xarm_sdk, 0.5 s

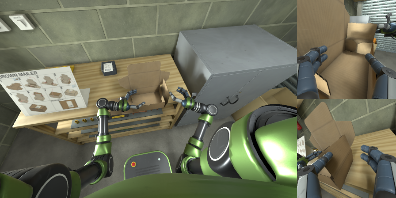R 490 -261 136, 88 47 -3, 44 -85 -27, 69, tips 0 -44 146, 12 43 147, -12 43 146. L 517 -15 90, 42 -91 -5, -91 -42 -8, 94, tips 0 56 145, 12 -55 147, -12 -56 147. Base. Head -10 57. Camera 99 -12 694, 54 -9 -84, -17 -99 0
right.set_servo_cartesian([489.7, -261.3, 135.7, -96.2, -74.2, -56.2])
right.set_gripper_position(468)
right.move_thumb(0.0, -43.7, 145.9)
right.move_index(11.5, 43.0, 146.6)
right.move_middle(-11.5, 42.7, 146.3)
left.set_servo_cartesian([516.6, -15.1, 89.6, -123.3, -84.8, -121.9])
left.set_gripper_position(636)
left.move_thumb(0.0, 56.2, 145.4)
left.move_index(11.5, -54.9, 146.5)
left.move_middle(-11.5, -55.6, 146.6)
base.move(0.0, 0.0, 0.0)
head.move(-9.8, 56.7)

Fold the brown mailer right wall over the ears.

right.set_servo_cartesian([512.9, -194.6, 107.8, -123.4, -55.1, -25.1])
right.set_gripper_position(476)
right.move_thumb(0.0, -44.7, 144.9)
right.move_index(11.5, 43.3, 146.6)
right.move_middle(-11.5, 42.9, 146.7)
left.set_servo_cartesian([517.7, -15.6, 83.0, -105.6, -84.9, -139.4])
left.set_gripper_position(641)
left.move_thumb(0.0, 56.6, 144.8)
left.move_index(11.5, -55.6, 146.2)
left.move_middle(-11.5, -55.0, 146.6)
base.move(0.0, 0.1, 0.0)
